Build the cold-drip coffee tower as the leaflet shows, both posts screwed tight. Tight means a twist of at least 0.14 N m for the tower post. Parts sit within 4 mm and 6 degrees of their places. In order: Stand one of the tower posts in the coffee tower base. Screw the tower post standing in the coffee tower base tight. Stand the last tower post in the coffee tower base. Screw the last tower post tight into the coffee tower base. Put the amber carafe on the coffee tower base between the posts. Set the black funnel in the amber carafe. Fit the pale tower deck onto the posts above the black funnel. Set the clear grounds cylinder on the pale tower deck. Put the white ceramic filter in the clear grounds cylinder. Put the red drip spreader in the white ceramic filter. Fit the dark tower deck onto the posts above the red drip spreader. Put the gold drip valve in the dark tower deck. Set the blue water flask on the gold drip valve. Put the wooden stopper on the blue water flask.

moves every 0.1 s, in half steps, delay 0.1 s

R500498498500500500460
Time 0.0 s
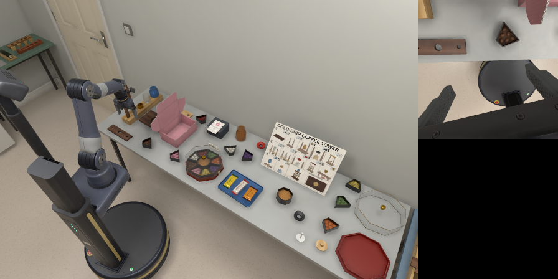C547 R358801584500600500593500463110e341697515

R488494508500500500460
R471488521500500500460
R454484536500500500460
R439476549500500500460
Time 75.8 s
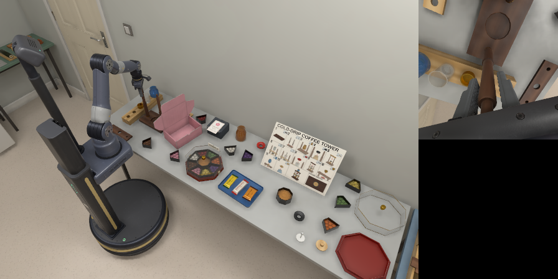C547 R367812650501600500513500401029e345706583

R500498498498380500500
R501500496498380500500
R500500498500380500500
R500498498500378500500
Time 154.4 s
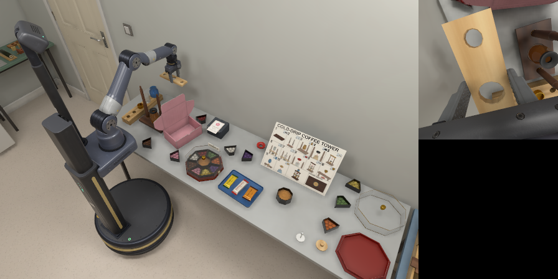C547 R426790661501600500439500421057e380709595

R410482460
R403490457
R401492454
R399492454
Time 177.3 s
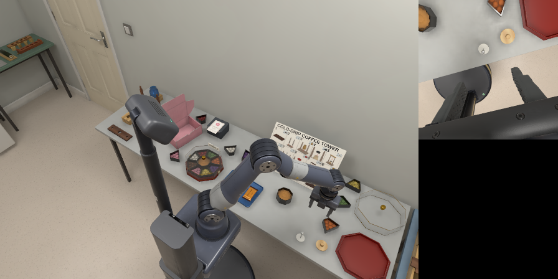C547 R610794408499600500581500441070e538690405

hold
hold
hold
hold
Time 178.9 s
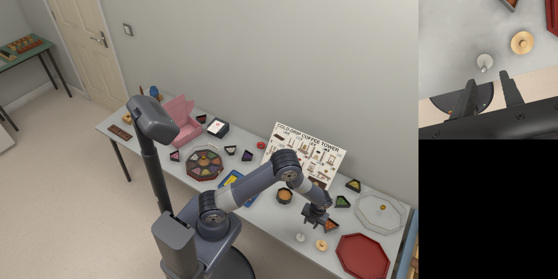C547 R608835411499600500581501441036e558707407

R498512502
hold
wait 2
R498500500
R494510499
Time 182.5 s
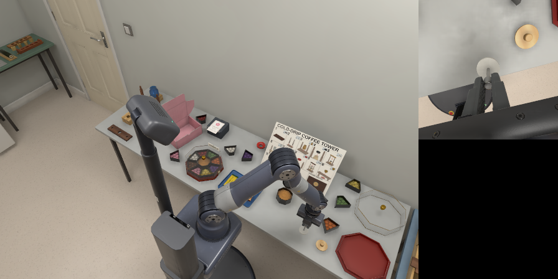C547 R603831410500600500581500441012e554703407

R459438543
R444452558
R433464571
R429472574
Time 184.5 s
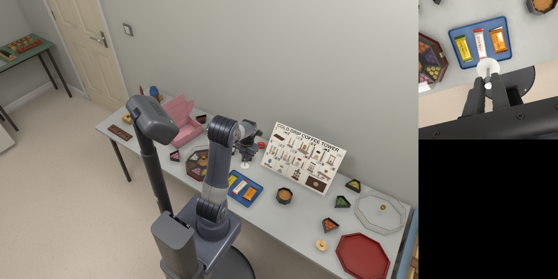C547 R532793486501600500580499440012e502681427

R428472578
R427472580
R430472578
R430472578
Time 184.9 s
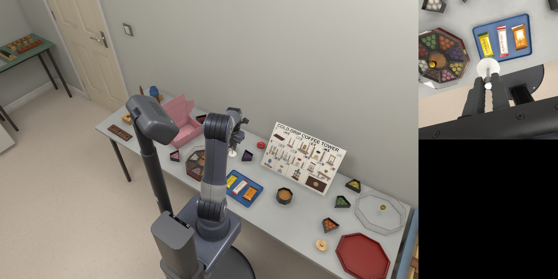C547 R516787502501600500580499440012e498682434

R428472576
R428472576500502500500
R430472576
R430472576
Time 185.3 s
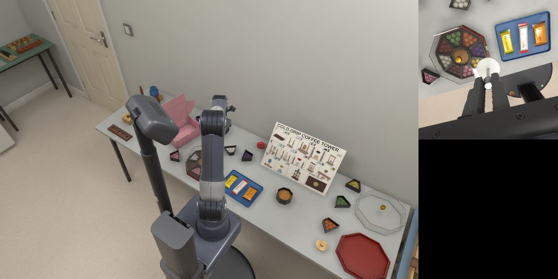C547 R500781519501600499580499439012e493686443

R428472576
R430472576
R431472574
R431472574
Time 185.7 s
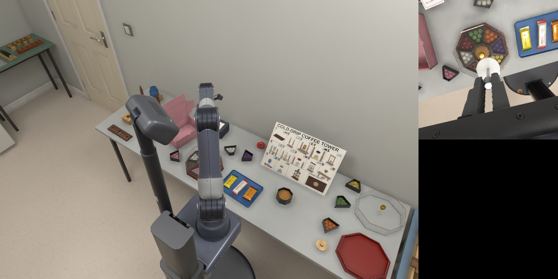C547 R485776536501600499579499439012e487694455

R436474567
R446476559502502500500
R456480546
R470486531
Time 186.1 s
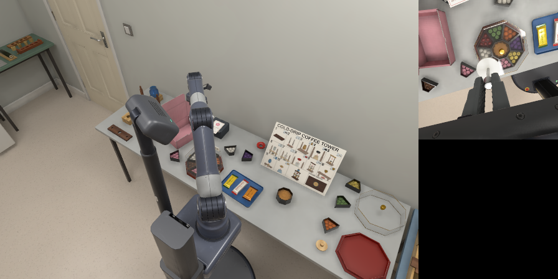C547 R470770551501600499579499439012e481705468

R482490517
hold
hold
hold
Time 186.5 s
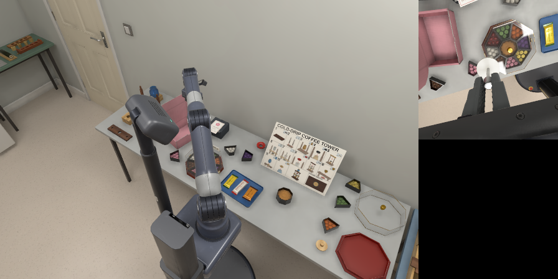C547 R466769556501600500579499439012e478711472

R500498498
hold
B501505500
B502513500
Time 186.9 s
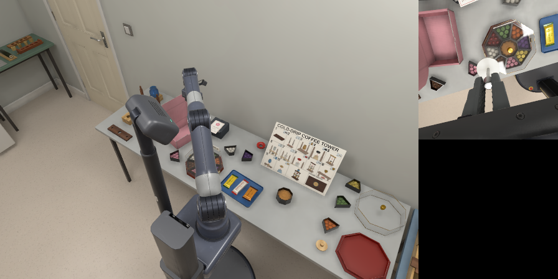C547 R466769556501600500579499439012e478711472

B503522501
B504530501
B506538501
B507546501
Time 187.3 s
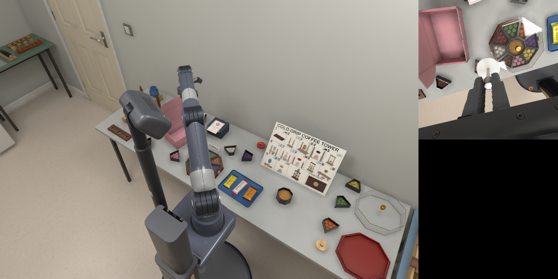C547 R458769564501600500579499439012e472711478

B508553501
B508558501
B509563501
B510566502
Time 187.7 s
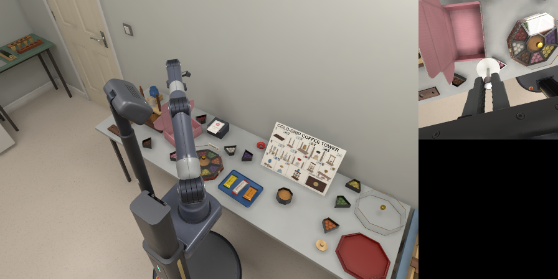C547 R440769580501600500579499439012e456711494

B510568502
B510568502
B510568501
B510568501
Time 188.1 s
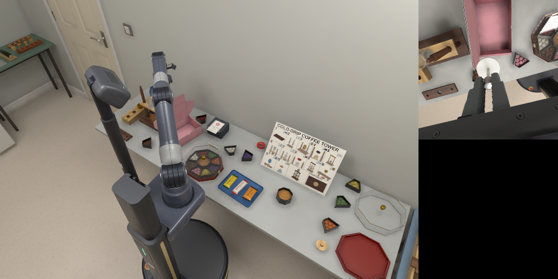C547 R418768601501600500580499439012e434711514

B509565501
B508560502
B508555502
B508550501
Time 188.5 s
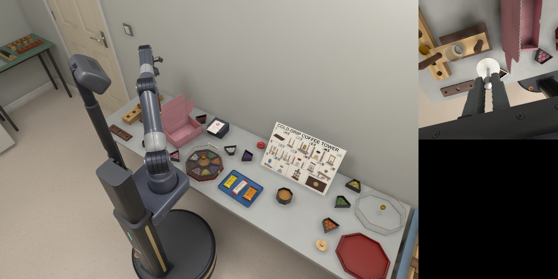C547 R397769620501600500580499440012e413711534

B507544501
B505535501
B504527501
B502518500
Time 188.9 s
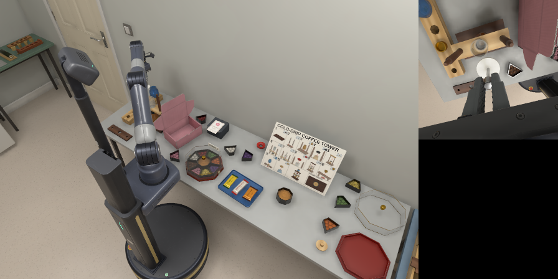C547 R384769633501600500580499440012e399711548

B501509500
hold
hold
hold
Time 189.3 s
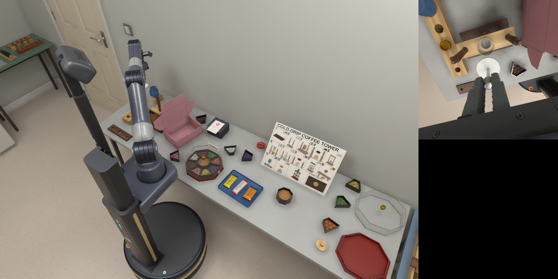C547 R381768635501600500580499440012e395711551

hold
R504518503
R507540507
R510558512
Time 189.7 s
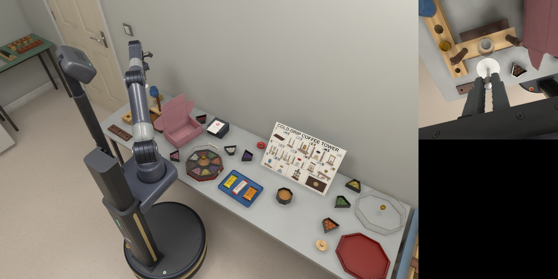C547 R382771635501600500580499440012e395711551

R509564514502502500500
R508560510
R506550503
R502536498500500500500
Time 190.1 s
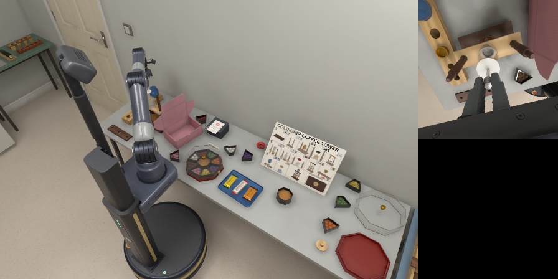C547 R383785638501600500579500439012e396716554

R500524498
R500510498
R501502496
hold
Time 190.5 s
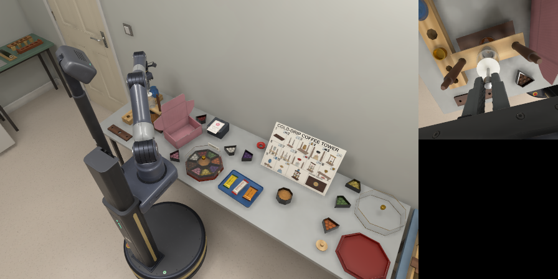C547 R383790639501600500579499439012e396717556

hold
hold
hold
R503496496
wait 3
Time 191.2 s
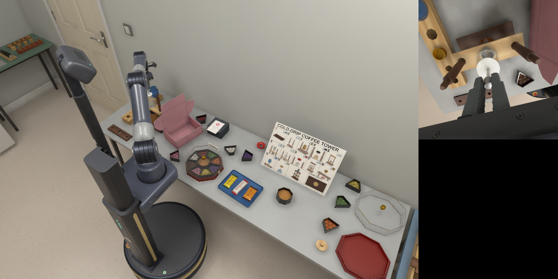C547 R384790638501600500579499439012e396717555

R502516498
R502534500
R502538500
R500528498
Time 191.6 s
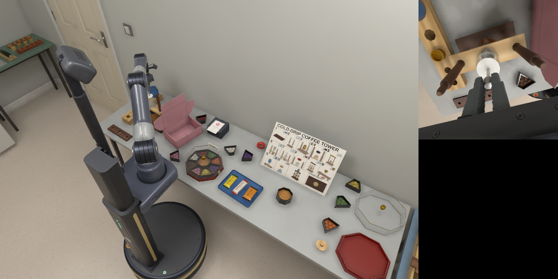C547 R384794639501600500579499439012e396718556

R501520496
R501518496
R500516498
R501516496
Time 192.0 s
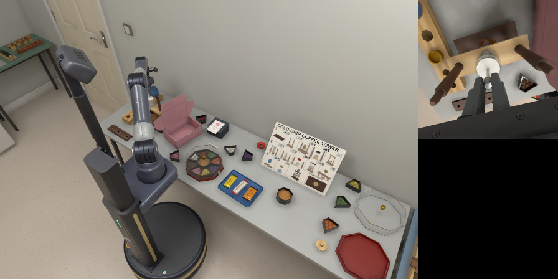C547 R384799639501600500579500439012e396719557

R501514496
hold
hold
hold
R501524496
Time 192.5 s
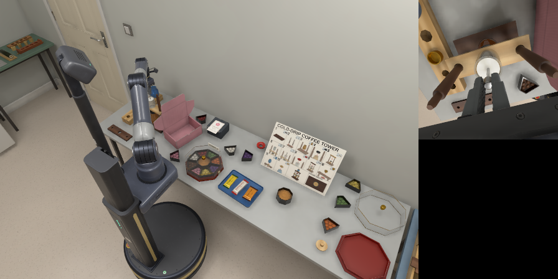C547 R384801639501600500579500439012e396720557

R501544496
R501552496
R503550496
R503542496
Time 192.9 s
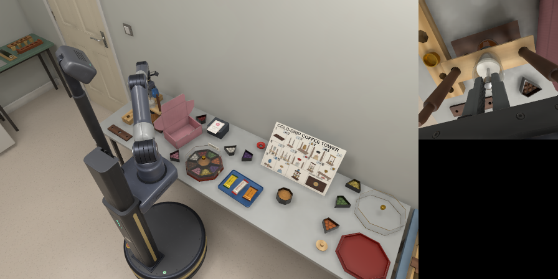C547 R384808639501600500579500439012e395722559

R501534496
R501528496
R501524496
R501516496
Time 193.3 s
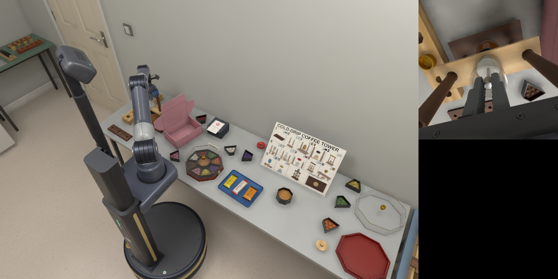C547 R384814639501600500579500439012e395725560

hold
R501506496
R501504496
R501502496
R501500496
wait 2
R501500496500500500510
R501500496500500500507
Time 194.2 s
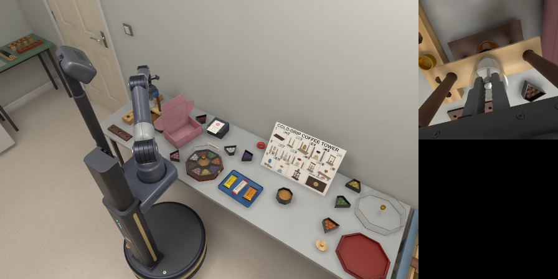C547 R384814639501600500579500439012e395725560

hold
hold
R500482498
R500456498
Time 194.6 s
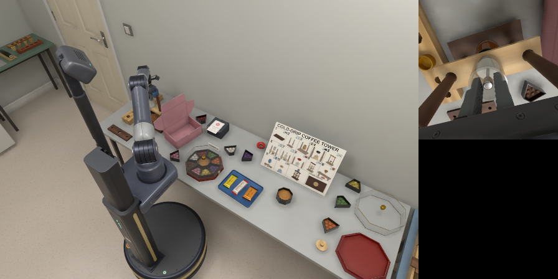C547 R384815639501600500579500439019e395725560

R500426498
R501408496
R505398497
R509398496
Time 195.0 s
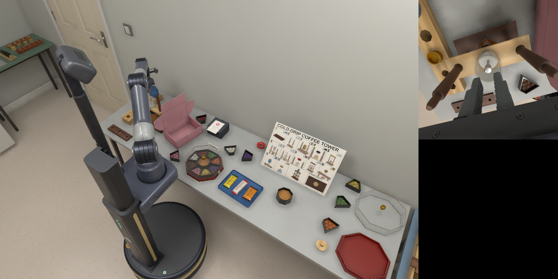C547 R384798639501600500579500439019e396720557

R520414492500504500500
R537434487500510500500
R561460481500514498500
R582482475503518496500
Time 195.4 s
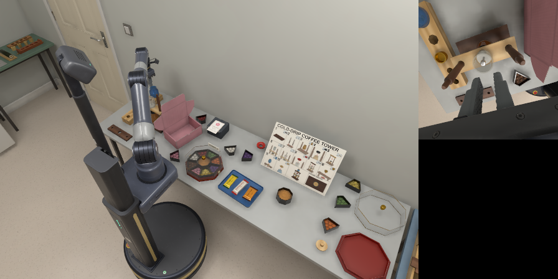C547 R390781637501600501576500435019e398714553

R597498472503520496500
R604506469503522496500
R608510470503524496500
R606510470503524496500
